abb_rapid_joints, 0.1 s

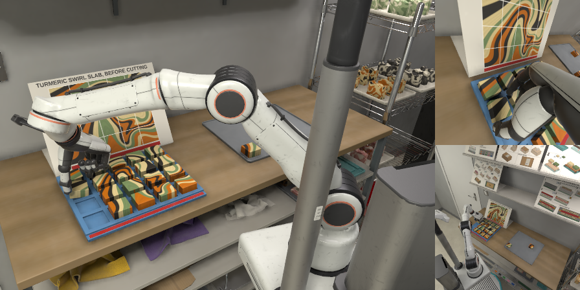R joints -66 40 67 -59 92 88, 442 584 61, -2 16 -99, 78 -61 -12, 49, tips 21 19 177, 22 115 178, 9 62 106, -14 57 94, -30 56 85. Torso joints 461. Base. Camera -507 507 724, 80 -29 -52, -32 -95 4
MoveAbsJ [-66.1,40.3,66.7,-59.2,92.2,87.7], vmax, fine, tool0;
g_MoveTo 48.5;
Set_thumb [21.3,18.5,176.8];
Set_index [21.8,115.0,178.3];
Set_middle [9.1,61.7,105.5];
Set_ring [-14.1,57.2,93.8];
Set_little [-30.3,55.5,84.6];
Set_torso [460.6];
Set_base [0.0,0.0,0.0];

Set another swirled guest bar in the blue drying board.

MoveAbsJ [-66.2,41.4,66.8,-58.9,91.1,88.9], vmax, fine, tool0;
g_MoveTo 48.8;
Set_thumb [21.3,17.8,176.8];
Set_index [21.7,115.2,178.4];
Set_middle [9.1,61.7,105.7];
Set_ring [-14.5,57.2,94.3];
Set_little [-29.5,55.2,84.6];
Set_base [-0.1,0.1,0.0];
